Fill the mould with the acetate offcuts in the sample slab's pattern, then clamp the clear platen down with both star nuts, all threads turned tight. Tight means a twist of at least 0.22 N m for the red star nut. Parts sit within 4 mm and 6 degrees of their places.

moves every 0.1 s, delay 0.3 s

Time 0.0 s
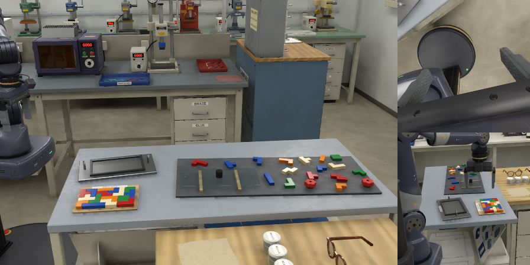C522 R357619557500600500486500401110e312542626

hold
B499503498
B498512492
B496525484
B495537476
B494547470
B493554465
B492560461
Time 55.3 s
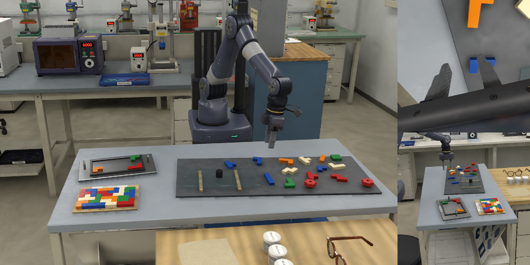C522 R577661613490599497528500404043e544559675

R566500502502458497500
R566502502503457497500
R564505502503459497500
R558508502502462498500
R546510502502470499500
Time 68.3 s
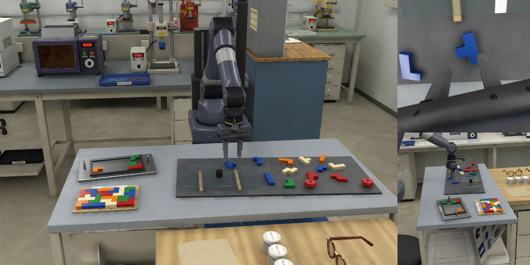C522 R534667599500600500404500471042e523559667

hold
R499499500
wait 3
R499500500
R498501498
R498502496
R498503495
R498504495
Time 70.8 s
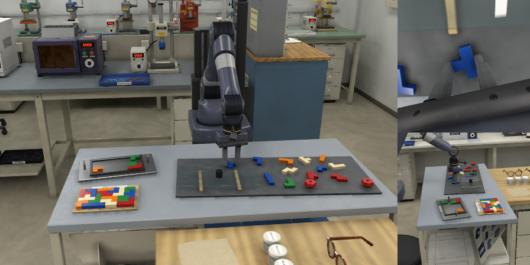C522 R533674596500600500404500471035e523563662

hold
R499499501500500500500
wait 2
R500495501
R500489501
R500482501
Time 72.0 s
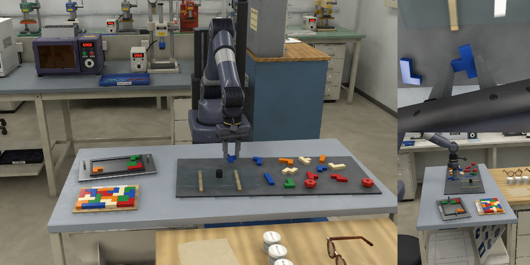C522 R532663596500600500404500473035e522560667

R463490503500536500500
R455496505500545500500
R451499505501549500500
R450500504501550500500
R450500504500551501500
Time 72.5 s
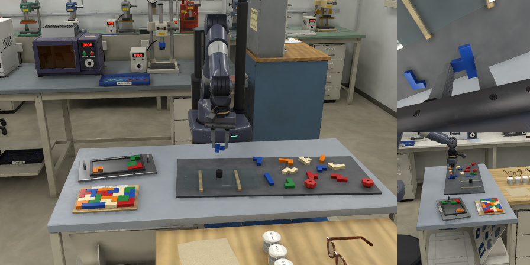C522 R517656597500600500404500527035e516557671

R450499504500551501500
R450499504500550500500
R450500504500550500500
R450500504500551501500
R450499504500551501500
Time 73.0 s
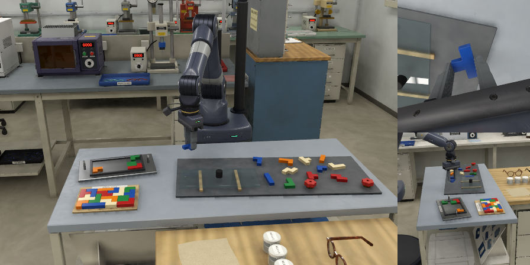C522 R489656598501600500467500594035e504558670

R449500504500551500500
R450502504500551500500
R452505504500549501500
R454509504500547501500
R461513504500540501500
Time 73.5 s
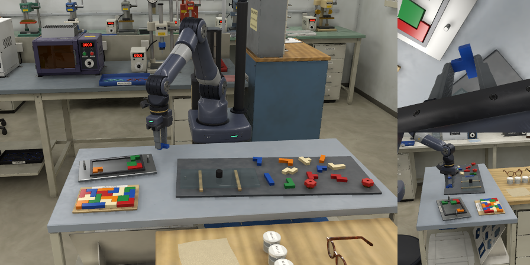C522 R461657599501600499559500581035e492562669

R470515503500531501500
R481515501500519500500
R491515501500509500500
R497511501
R500507501
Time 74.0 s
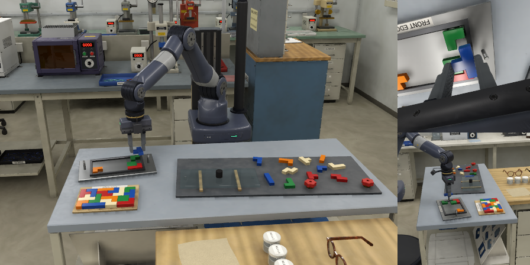C522 R442664600501600499596500528035e482569666

R501503501500500500500
hold
hold
hold
hold
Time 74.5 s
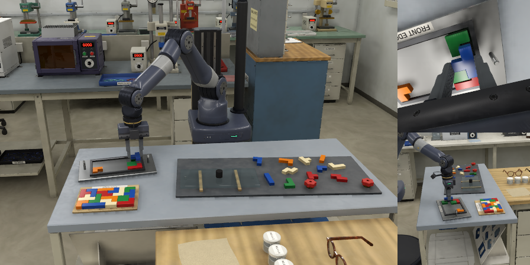C522 R442668600500600500597500525035e481570665

R501499501
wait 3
R501500500
R501502500499501500500
R501503500
R500504501
R500504501
R500504501
R500504501
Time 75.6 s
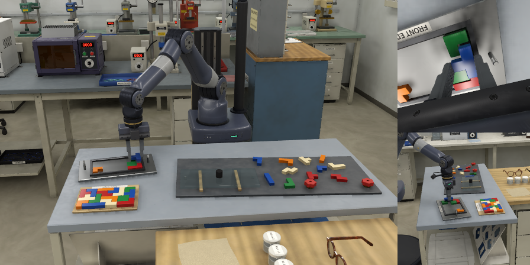C522 R442669600500600499597500524035e481571664

R500504501
R500502501500500501500
R501500500
R501499500
hold
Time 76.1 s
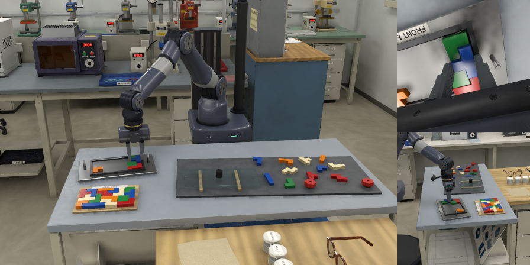C522 R442671600500600499597500524035e480571664

hold
R500499501500500500510
R500499501500500500505
hold
hold
R500497500
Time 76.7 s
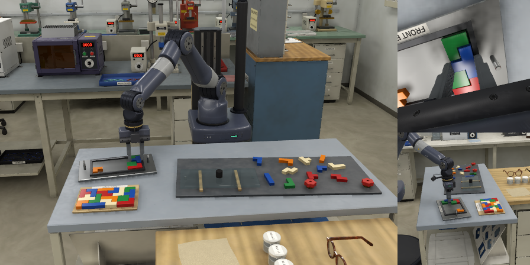C522 R442671600499600499597501524040e480571664

R500493500
R502487501
R505482501500499500500
R514479500500497500503
R527478498500494500500
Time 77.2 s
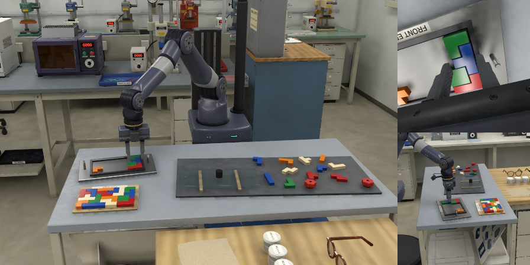C522 R442668600499600499597501524040e481570665

R543481498500492500500
R555487497500489500500
R563492497500487499500
R566496496500487499500
R566498496500487500500
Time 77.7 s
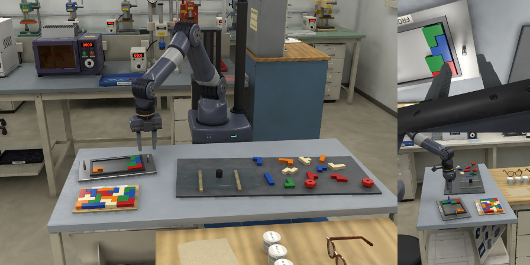C522 R460659599499600499593501537043e492562669

R566500496500487500500
R567500496500487499500
R567499496500487499500
R566499497500487500500
R566499496500487500500
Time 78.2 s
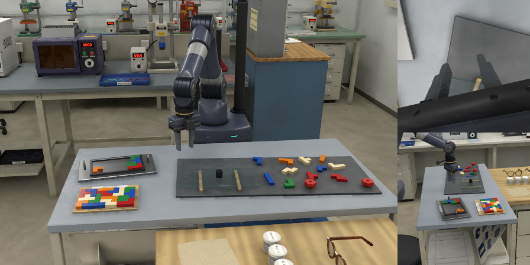C522 R497658597500600499581501559043e508557670

R567500496501487499500
R565500496501487499500
R565499496500487499500
R566499496500486499500
R566500496500487500500
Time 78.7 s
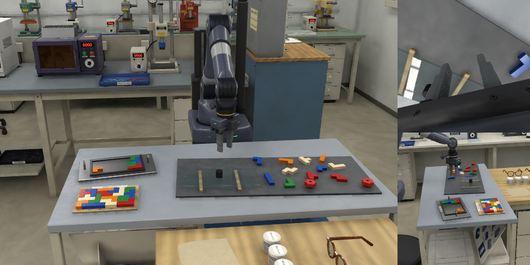C522 R533658596500600500564500577043e523558669

R566500496500487500500
R567500496500487499500
R565500496500487499500
R565501496500487499500
R565504496499487499500
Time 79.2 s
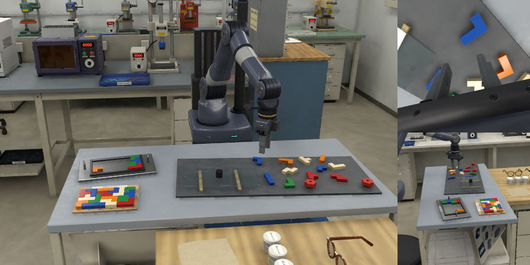C522 R567658595499600500545500589043e536563666

R562509496499487500500
R558512497500488500500
R546513498500491499500
R531513499500494499500
R516511499500496499500
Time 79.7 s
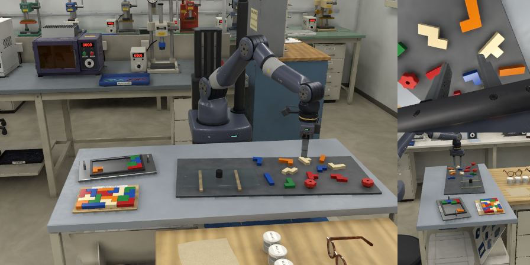C522 R605662593499600500519500598043e558580659

R506508499
R501504500
hold
hold
hold
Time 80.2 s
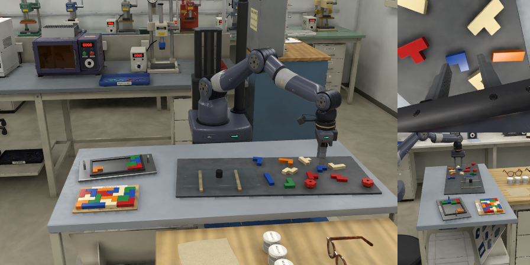C522 R615667592500600500513500599043e564588657

hold
hold
R498499501
R497499501
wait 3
R499499500
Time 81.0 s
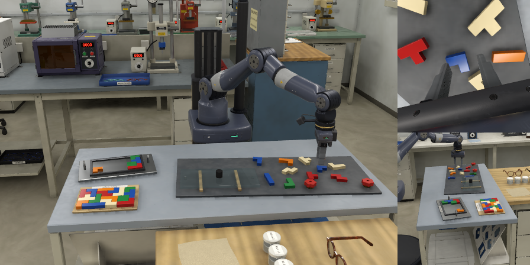C522 R614668592500600500513500599043e564588657

R499500498
R498501496500501500500
R497502495500502500500
R497504495
R498506496500501500500
R498507498
R499507500
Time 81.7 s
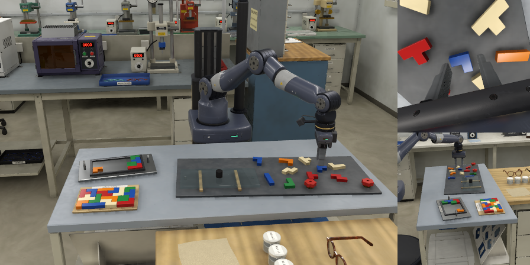C522 R614668591500600500514500599043e564589656

R499506501
R499505501
hold
R499501500
R499500500499500500488
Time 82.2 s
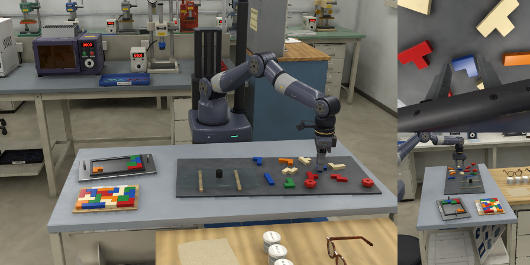C522 R614673589500600500515500599043e564592654

R499499501
hold
hold
hold
R499499501500500500495
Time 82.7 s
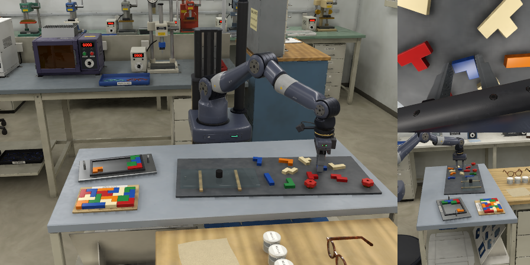C522 R614673589500600499515501599035e564592654

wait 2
R499495500
R499489500
R499482501
R499478501
R497476501500499500500
R492477502500496500500
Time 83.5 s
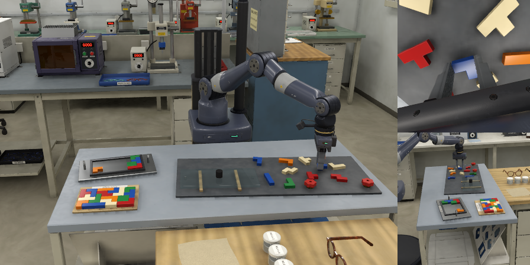C522 R614669589500600499515501599035e564590655

R479482503500489500500
R465488504501482500500
R451493505501474499500
R442497507500468499500
R435498508500464500500
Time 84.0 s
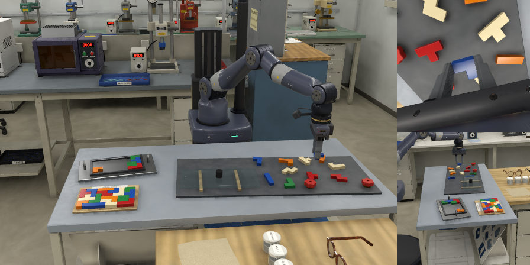C522 R605659590500600500499500600035e558581658

R433499508500463501500
R434499508500464500500
R433499508500463500500
R433499508500463500500
R434499508500463501500
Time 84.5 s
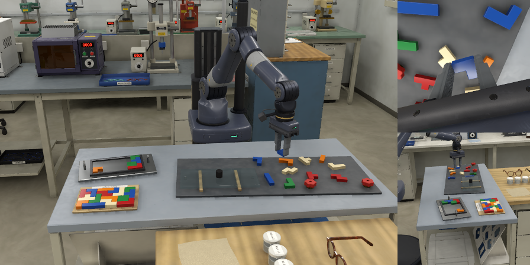C522 R571659593501600500439501579035e540566663

R434499507500463501500
R433499507500463500500
R433499508500463500500
R434499508500462501500
R434499508500462501500
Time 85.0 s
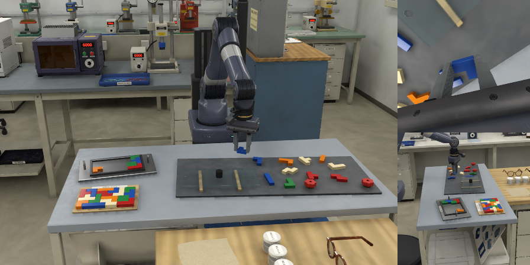C522 R535659596501600500402501522035e523559668

R434499507500463500500
R434499507500463500500
R434500507500463501500
R434500508500463501500
R434499507500463500500
